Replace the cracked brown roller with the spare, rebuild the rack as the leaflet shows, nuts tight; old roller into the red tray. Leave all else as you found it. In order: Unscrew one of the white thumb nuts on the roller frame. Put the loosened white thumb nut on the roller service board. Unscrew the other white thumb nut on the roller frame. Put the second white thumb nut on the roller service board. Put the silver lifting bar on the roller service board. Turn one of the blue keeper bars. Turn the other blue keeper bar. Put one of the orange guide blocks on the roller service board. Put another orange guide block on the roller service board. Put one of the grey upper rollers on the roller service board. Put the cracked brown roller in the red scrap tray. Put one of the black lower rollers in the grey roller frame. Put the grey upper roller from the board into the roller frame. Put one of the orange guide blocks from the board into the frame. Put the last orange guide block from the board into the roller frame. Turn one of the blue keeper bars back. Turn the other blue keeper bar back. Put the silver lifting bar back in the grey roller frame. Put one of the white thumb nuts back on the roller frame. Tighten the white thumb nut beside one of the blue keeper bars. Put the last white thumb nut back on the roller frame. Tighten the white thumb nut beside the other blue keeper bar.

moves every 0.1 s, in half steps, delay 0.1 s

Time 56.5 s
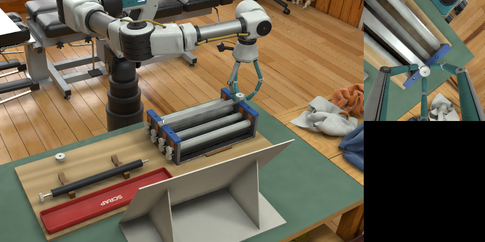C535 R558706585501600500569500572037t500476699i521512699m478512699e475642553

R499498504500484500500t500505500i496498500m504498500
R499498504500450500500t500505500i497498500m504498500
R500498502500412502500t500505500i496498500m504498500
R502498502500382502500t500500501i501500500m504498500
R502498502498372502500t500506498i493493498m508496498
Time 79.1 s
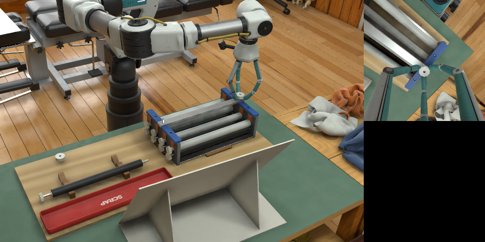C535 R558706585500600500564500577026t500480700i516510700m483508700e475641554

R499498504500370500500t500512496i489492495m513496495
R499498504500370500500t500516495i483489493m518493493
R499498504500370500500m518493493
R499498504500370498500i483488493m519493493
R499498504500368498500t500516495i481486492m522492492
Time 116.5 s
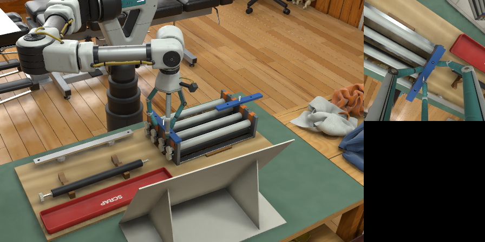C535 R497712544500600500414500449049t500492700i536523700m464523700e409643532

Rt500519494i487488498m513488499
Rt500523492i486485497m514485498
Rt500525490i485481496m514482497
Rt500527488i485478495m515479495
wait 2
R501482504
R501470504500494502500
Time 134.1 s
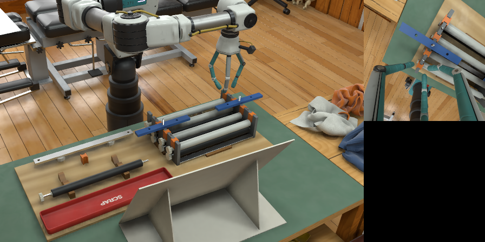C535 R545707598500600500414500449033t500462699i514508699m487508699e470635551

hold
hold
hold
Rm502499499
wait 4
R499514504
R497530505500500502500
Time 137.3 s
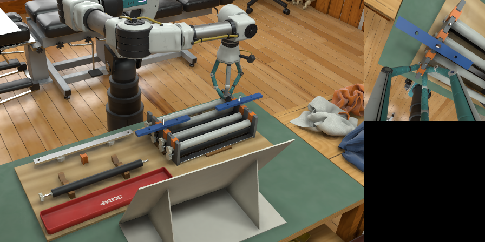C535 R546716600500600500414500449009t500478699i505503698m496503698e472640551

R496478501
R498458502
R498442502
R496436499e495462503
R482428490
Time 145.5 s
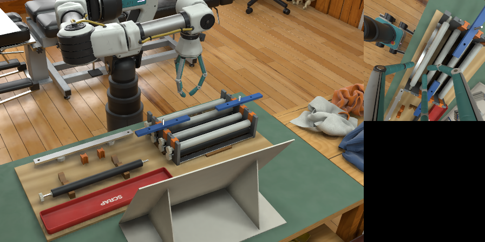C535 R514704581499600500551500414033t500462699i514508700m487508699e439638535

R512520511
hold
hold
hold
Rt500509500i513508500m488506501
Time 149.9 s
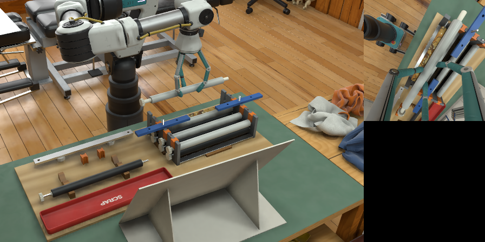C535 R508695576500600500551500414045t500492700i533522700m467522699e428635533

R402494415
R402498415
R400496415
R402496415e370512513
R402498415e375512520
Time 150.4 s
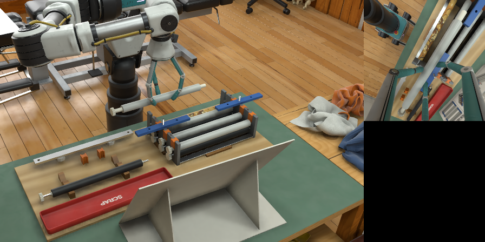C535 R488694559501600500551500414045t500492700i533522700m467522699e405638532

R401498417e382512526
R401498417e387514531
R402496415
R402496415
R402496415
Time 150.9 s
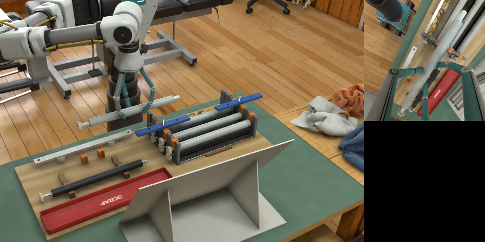C535 R464695538501600500551500414045t500492700i533522700m467522699e375641540

R407496421
R412496426
R421496432
R427498439
R435510443e457506528
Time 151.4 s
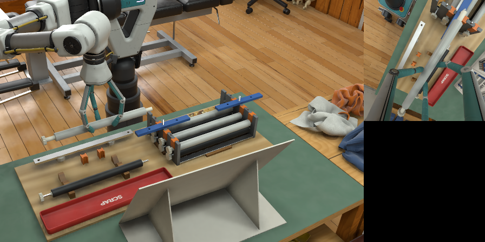C535 R446695522501600501551500414045t500492700i533522700m467522699e363643546

R441528450e464508525
R459556464e471512520
R476582480
R491598494
R498600500
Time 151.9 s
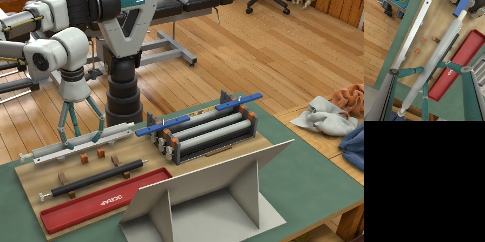C535 R434706512500600500551500414045t500492700i533522700m467522699e355647551

R501586504
R501566504
R501538504
hold
hold
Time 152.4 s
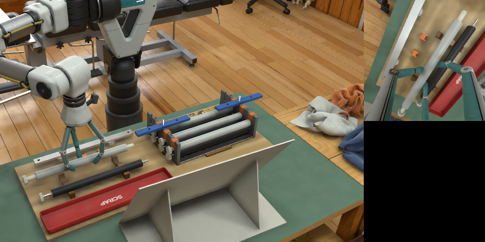C535 R434722512500600500551500414045t500492700i533522700m467522699e355650552

hold
R502512502
R502528500
R502540500
R502536502
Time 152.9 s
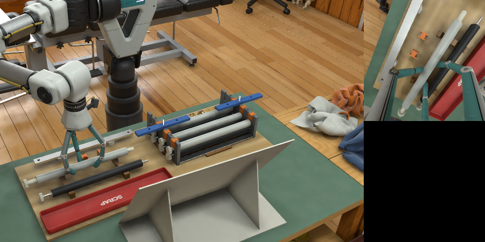C535 R434726512500600500551500414045t500492700i533522700m467522699e355652551

R501522504
hold
R500500502
hold
hold
Rt500488499i513507500m487507500
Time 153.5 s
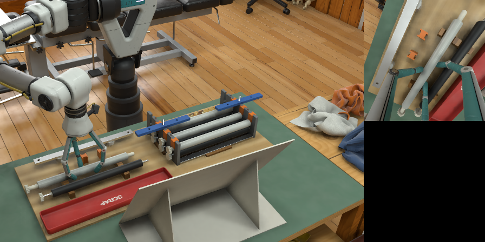C535 R434729512500600500551500414045t500492700i533522700m467522699e355652551

Rt500491496i520511499m480512499
Ri522513499m477513499
R501498504t500488499i509506499m490505499
Rt500492503i494497501m496499501
Rt500496503i489493501m502494502
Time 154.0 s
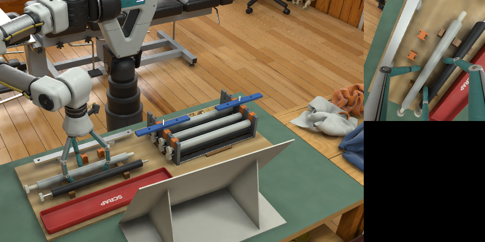C535 R435729512500600500551500414081t500477697i553533699m453531698e355652551

Ri490494500m508490502
Ri495497500m512487502
Rm513489500
Ri499499500m506498499
Rm500503497
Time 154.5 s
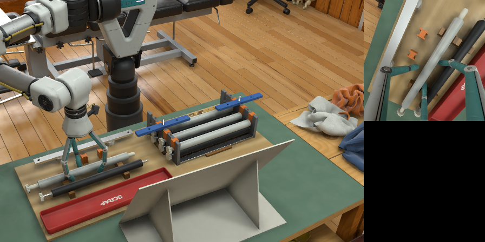C535 R434730511500600500551500414063t500476699i542526699m465520701e355652552

Rm493508496
Rm488511496
Rm488508498
R502492502t500501500i501499500m497499502
R502476502m503494503
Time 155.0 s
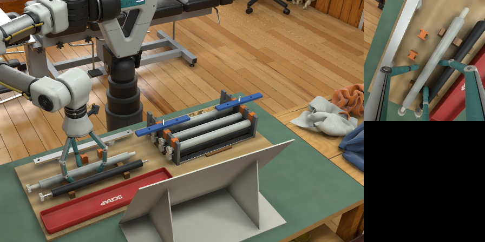C535 R434730512500600500551500414072t500477699i541526699m454531697e355652551

R500452502m506488505
R502426502m504494502
R502406502m501499500
R507390508m499503499e510468494
R515382516e512468490
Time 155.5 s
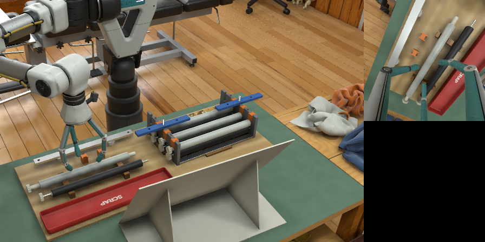C535 R435715512500600500551500414066t500477699i542525699m459523700e355649551

R539394537
R565416559
R586448576
R596472586
R599490589
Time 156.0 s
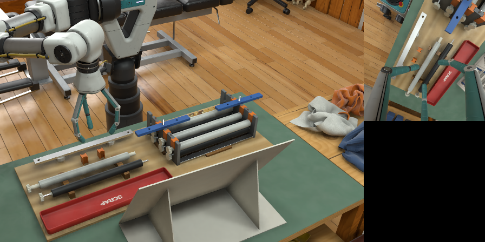C535 R448698523500600499551499414067t500477699i542525699m458524700e364644545

R599496589e574490463
R599498589e579488464
R599498589
R601498591
R601498589
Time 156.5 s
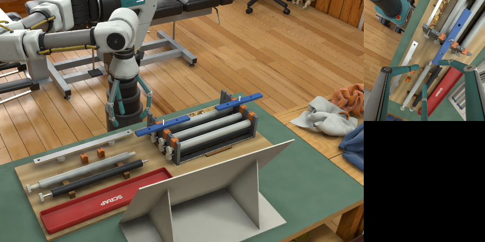C535 R467698540500600499551500414067t500477699i542525699m458524700e379642538

R599498591
R599498591e613490479
R599498591e614486486
R599498589e618486493
R599498589e621490499
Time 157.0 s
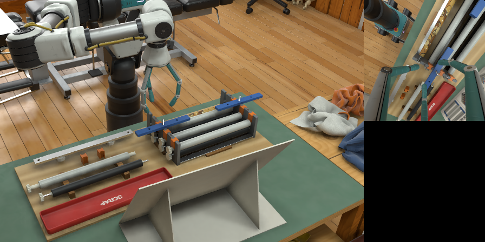C535 R489698559500600500551500414067t500477699i542525699m458524700e404639532

R599502589e622494506
R599510589e620498512
R594520586
R573536569
R550548545
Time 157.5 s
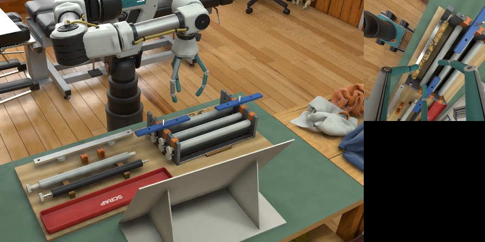C535 R512701579499600500551500414067t500477699i542525699m458524700e437638535

R524540523
hold
hold
hold
hold
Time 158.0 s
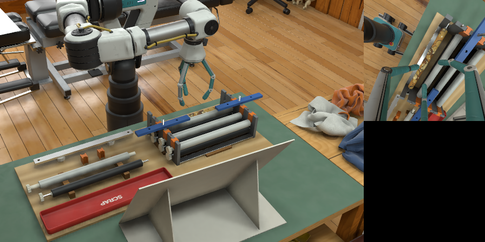C535 R515707582500600500551500414067t500477699i542525699m458524700e440641535

R501520504
R501542504
R499560504
R500562502
R499562504500498500500
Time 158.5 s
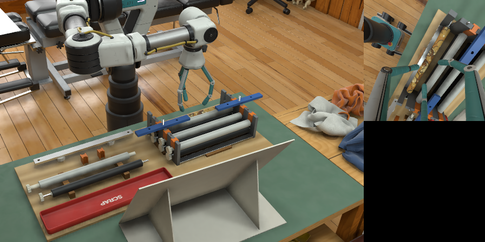C535 R515715582500600500551500414067t500477699i542525699m458524700e440646535

R501562504
R499560504
R502550502
R500532502
hold
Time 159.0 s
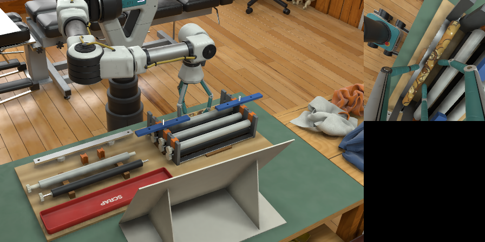C535 R515727582500600500552500414067t500477699i542525699m458524700e440652535

hold
hold
Rt500511500i491494500m509495500
Rt500516499
Rt500516499
Rt500515497i494496500m505496499
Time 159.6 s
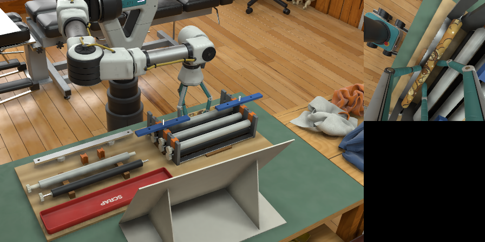C535 R515728582500600500552500414050t500488700i536521699m465521700e440652535

Rt500519496i492494500m506494499
Rt500521493i490490499m508491498
Rt500524491i489487499m509488498
Rt500527488i488484497m510485497
Ri488481496m511483497
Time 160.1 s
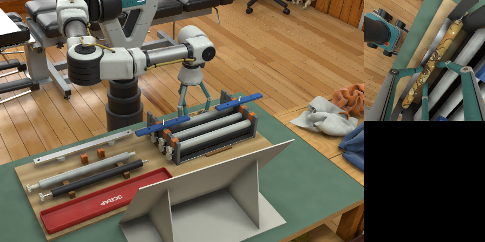C535 R514728582500600500552500414046t500491701i533522700m466522700e440653535

hold
hold
R502478500
R502456500
R502424500
R502404500
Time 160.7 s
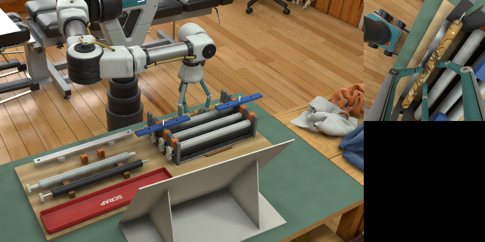C535 R515724582500600500552500414046t500491700i533522700m466522700e440651535

R502386500e498436502
R498380498t500512495i500494499m502494500e495432503
R488382481t500518492i499492498m502492499
R473398455t500523489i499488497m503488498
R455432423t500527488i496484497m504484498
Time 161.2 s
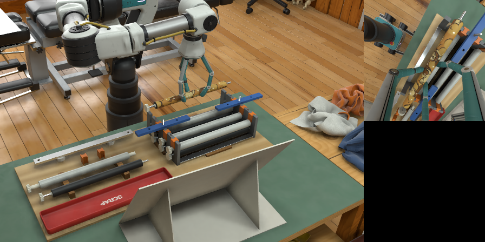C535 R513699579500600500552500414047t500493699i535524699m466524700e437637535

R442464399t500527488i495479497m506479497
R432488387i493475497m507474496
R431496383
R431496383
R433496383e404508500
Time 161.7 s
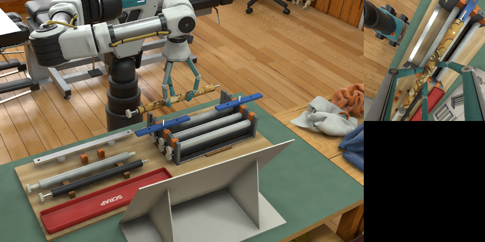C535 R499694555500600501552500414046t500492699i534522699m466522700e415638532

R433496383e411508503
R431498383e417506507
R431498383e425508508
R431498383e432506510
R431496383
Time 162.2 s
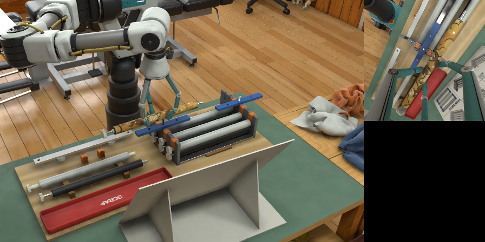C535 R486695531500600501552500414046t500492699i534522699m466522700e400639533

R433496383
R433496383
R435496386
R439496395
R443496406
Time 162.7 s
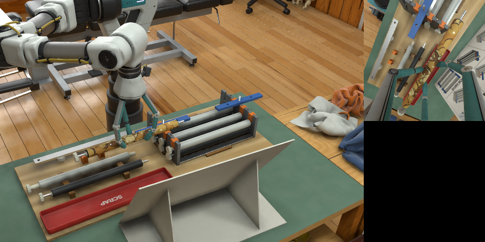C535 R471695505500600501552501414046t500492699i534522699m466522700e389640535

R449500415
R454506420
R463532435
R472558451
R484586472
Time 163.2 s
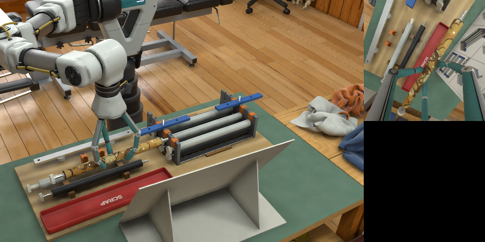C535 R460700486500600501552501414046t500492699i534522699m466522700e387643535

R492596488e492536500
R498590500e494532501
R501570504
R501540504
R501516504
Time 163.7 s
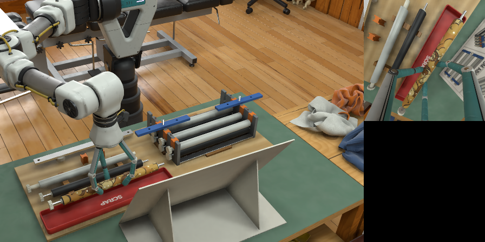C535 R459718484500600500552500414046t500492699i534522699m466521700e385649536

hold
hold
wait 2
R501516506500502500500
R500536508
R500552508
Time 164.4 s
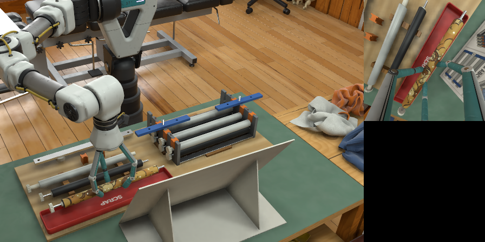C535 R459720485500600500551500414046t500492699i534522699m466521700e385650536

R499552506
R499542506
R499528504
R502512502
R502502502
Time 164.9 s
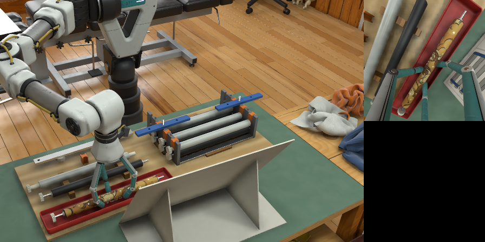C535 R458730485500600500551500414046t500492699i534522699m466521700e385654536

hold
hold
Rt500488500i513507500m487507500
Rt500487499i520511499m480511499
Rt500488498i522514499m477514499
R500498502t500495500i509507499m491507499
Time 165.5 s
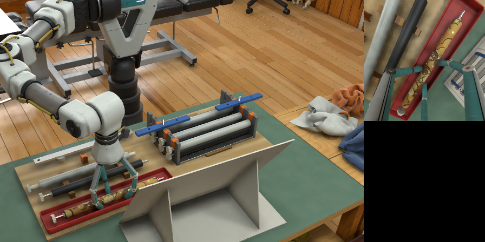C535 R459730485500600500551500414066t500484699i544526699m456526700e385654536

Rt500503501i495497500m506497500
R500498502t500506504i487493501m514493501
hold
hold
hold
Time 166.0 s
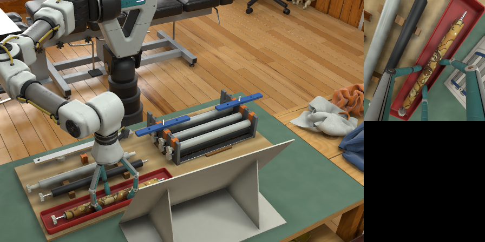C535 R458730485500600500551500414061t500486701i542525699m459525700e385654536

R502498502
hold
hold
hold
hold
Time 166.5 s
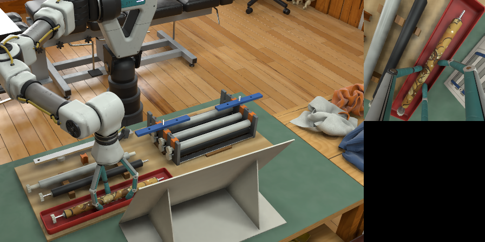C535 R459731485500600500551500414059t500486701i541525700m460525700e385654536

R501476504
R501452504
R502424502
R499408504
R496394511
R486390526
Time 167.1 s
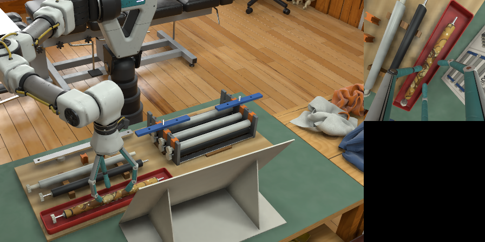C535 R459718485500600500551500414059t500486701i541525700m460525700e384649536

R468410554
R451444577
R444498588e419502534
R448542581
R465572558
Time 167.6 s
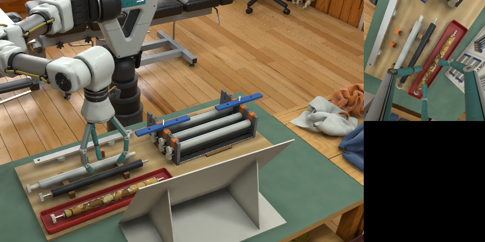C535 R450706498500600499551499414059t500486701i541525700m460525700e371646541

R481576533
R495554515
hold
hold
hold
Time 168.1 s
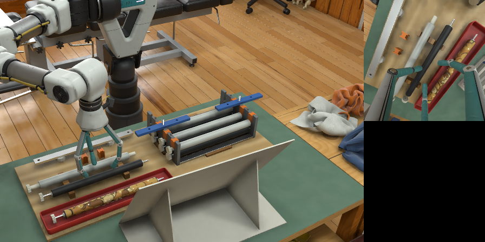C535 R447718504500600500551500414059t500486701i541525700m460525700e367649543

R499512504
R499528504
R497540503
R500544502
R500540502
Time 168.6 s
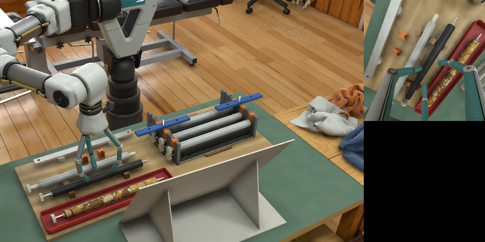C535 R446722504500600500551500414059t500486701i541525700m460525700e367651544

R501534504
R501522504
hold
hold
hold
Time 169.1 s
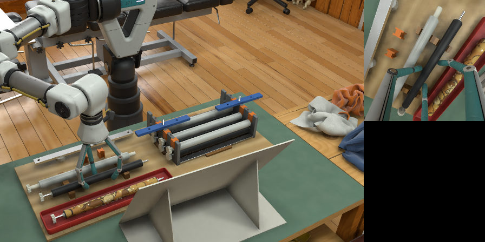C535 R446729504500600500551500414059t500486701i541525700m460525700e367653544

Rt500513497i490494500m509493499
Ri492494500m508494500
Rt500511496m507494500
Rt500517492i492492499m509491499
Rt500522490i489489498m513488498
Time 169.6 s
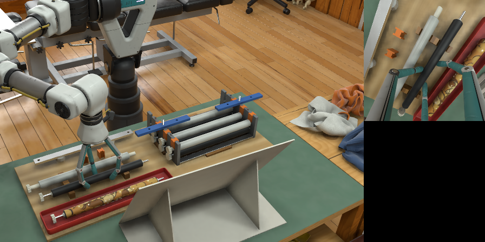C535 R446729504500600500551500414050t500491701i536523700m463523700e367653544

Rt500526488i486485497m516484496
Rt500527488i484482496m518481495
Ri482478495m519478495
Ri481476494m519475494
hold
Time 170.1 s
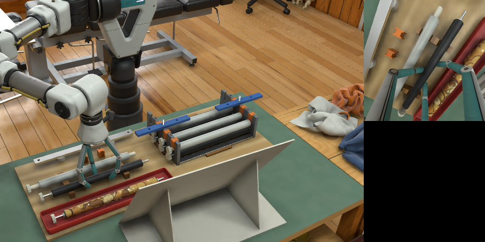C535 R446729504500600500551500414047t500492699i534521700m465522700e367653544

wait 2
R500476502
R502452502
R502422502
R501400504e502468498
R501384504e502462498
